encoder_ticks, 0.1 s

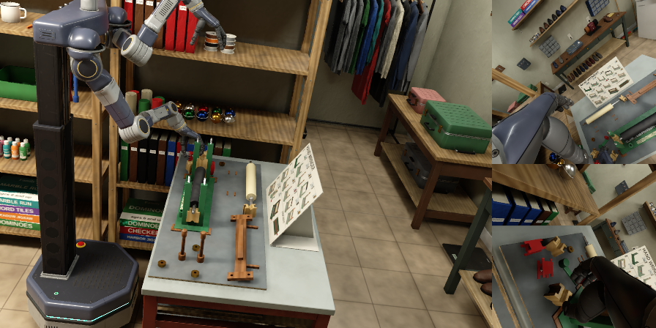R joints -20 37 -62 62 -7 -68 51, 456 132 94, 11 -23 -97, 90 43 0, 43, tips 15 18 124, 21 76 125, 4 77 125, -13 77 122, -28 79 109. L joints -60 98 34 80 -74 -111 -14, 482 17 636, 0 0 -100, -100 0 0, 96, tips 15 12 123, 21 -106 124, 4 -106 125, -13 -107 122, -28 -104 102. Torso joints 748. Base. Camera 579 -1859 1114, 6 89 -46, 99 1 14
1821,2465,1348,2748,1973,1273,2629,43,15,18,124,21,76,125,4,77,125,-13,77,122,-28,79,109,1371,3165,2435,2955,1206,783,1887,96,15,12,123,21,-106,124,4,-106,125,-13,-107,122,-28,-104,102,748,0,0,2048

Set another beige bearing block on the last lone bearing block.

1820,2462,1347,2741,1970,1280,2633,43,14,18,124,21,76,125,4,76,125,-13,77,122,-27,78,109,1371,3165,2435,2955,1206,783,1887,96,15,12,123,21,-106,124,4,-106,125,-13,-107,122,-28,-104,102,748,0,0,2048
